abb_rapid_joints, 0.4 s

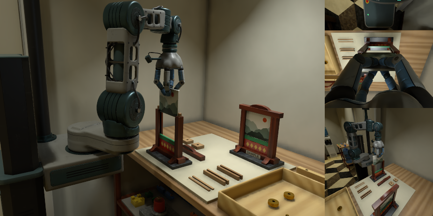R joints 68 -96 -3 99 0 83 -17, 399 -6 301, 0 0 -100, 71 71 0, 10, tips 0 -14 155, 14 0 156, 0 14 156, -14 0 155. Torso joints 585. Camera -208 -904 482, 53 82 -22, 84 -54 1
MoveAbsJ [67.9,-96.0,-2.6,99.3,0.0,83.2,-16.8], vmax, fine, tool0;
g_MoveTo 10.0;
Set_thumb [0.0,-14.5,155.3];
Set_index [14.4,0.0,156.1];
Set_middle [0.0,14.5,155.6];
Set_ring [-14.4,0.0,155.4];
Set_torso [585.4];

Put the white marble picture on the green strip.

MoveAbsJ [68.0,-96.2,-2.4,100.2,0.0,82.2,-16.7], vmax, fine, tool0;
g_MoveTo 0.0;
Set_thumb [0.0,4.8,143.4];
Set_index [-18.6,0.0,132.1];
Set_middle [1.0,-16.5,132.6];
Set_ring [16.0,0.0,134.2];
